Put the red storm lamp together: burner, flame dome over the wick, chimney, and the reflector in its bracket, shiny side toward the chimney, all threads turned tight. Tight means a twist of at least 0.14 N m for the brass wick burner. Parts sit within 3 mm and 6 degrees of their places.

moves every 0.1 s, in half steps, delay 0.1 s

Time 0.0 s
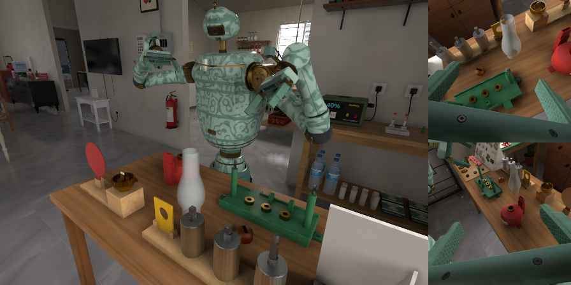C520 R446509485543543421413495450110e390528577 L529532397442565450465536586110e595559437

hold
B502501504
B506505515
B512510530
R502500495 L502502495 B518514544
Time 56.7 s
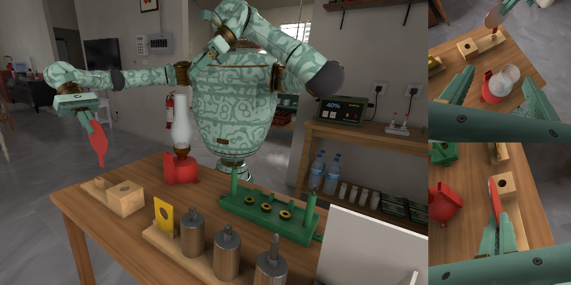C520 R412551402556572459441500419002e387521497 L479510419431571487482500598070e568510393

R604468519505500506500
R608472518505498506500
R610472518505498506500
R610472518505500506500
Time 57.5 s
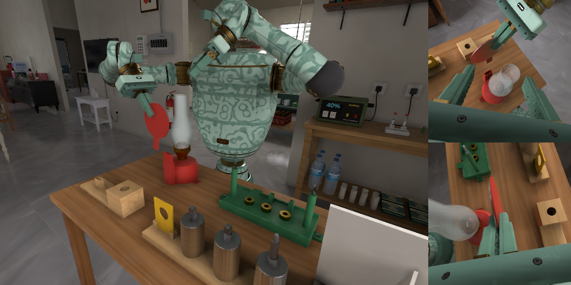C520 R455540409549579464442500419002e390515488 L479510419431571487482500598070e568509393

R531510505
R512510505500500500500
hold
R502500502
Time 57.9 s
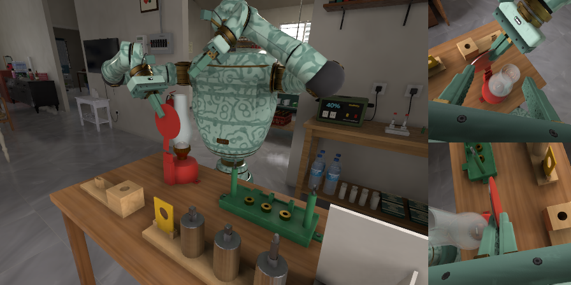C520 R459542410549580464442500419002e391516486 L479510419431571487482500598070e568509393

hold
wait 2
R500500502
R500504504
R501508506
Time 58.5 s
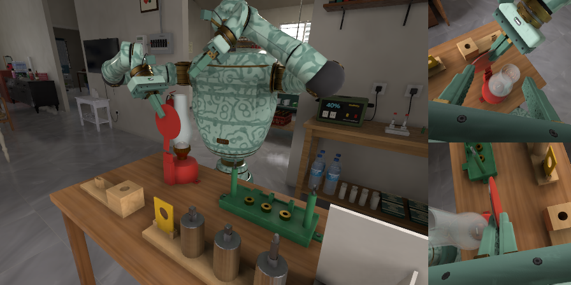C520 R460542410549580464442500419002e391516486 L479510419431571487482500598070e568509393

R503510506
R502510504
R500508502
R504504498
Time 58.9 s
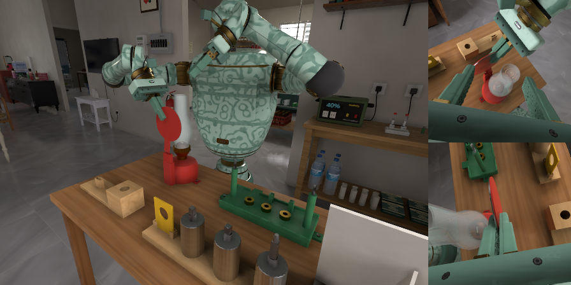C520 R460545411549580465442500419002e390517487 L479510419431571487482500598070e568509393

R508502495
R504500500498500496500
R496500504495500492500
R493500507493500491500
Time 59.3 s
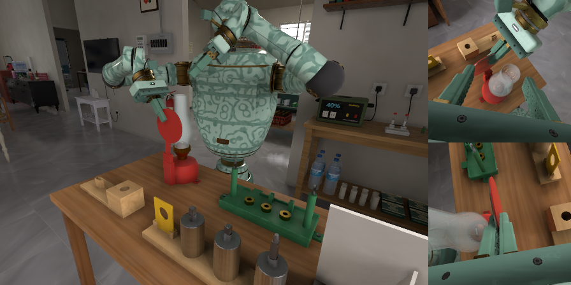C520 R460545410550579464442500419002e390519488 L479510419431571487482500598070e568509393

R493500507493500493500
R495500507495500492500
R495502507495500492500
R493502507495500492500
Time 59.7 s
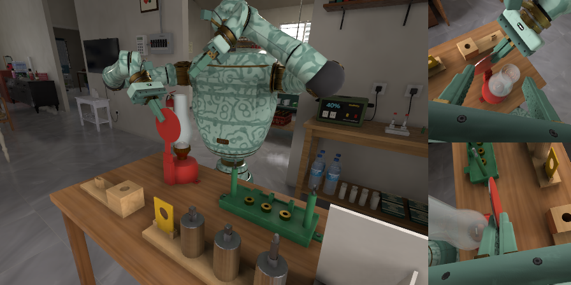C520 R459546411555574461442500419002e388522492 L479510419431571487482500598070e568510393

R494500505495500494500
R496504504496500496500
R498508504498500498500
R496510502
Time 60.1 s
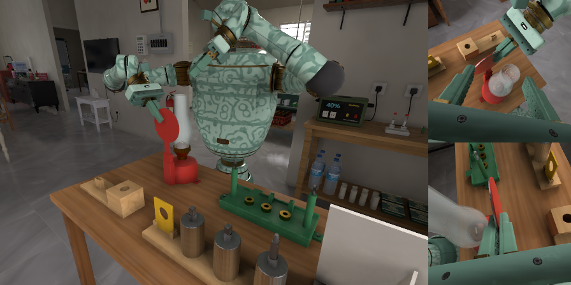C520 R458547412557570458442500419002e388524495 L479510419431571487482500598070e569510393

R498510500
R498512500
R498510500
R498510500
